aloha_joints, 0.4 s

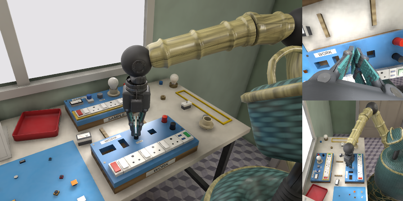R joints 147 10 75 109 -35 -75 97, 439 184 74, 0 0 -100, -25 -97 0, 5. Torso joints 223. Camera -81 334 509, 80 -30 -52, -32 -94 5
[2.572, 0.179, 1.307, 1.898, -0.616, -1.309, 1.696, 0.04, 0.223]

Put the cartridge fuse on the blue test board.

[2.572, 0.176, 1.305, 1.899, -0.617, -1.306, 1.696, 0.18, 0.223]
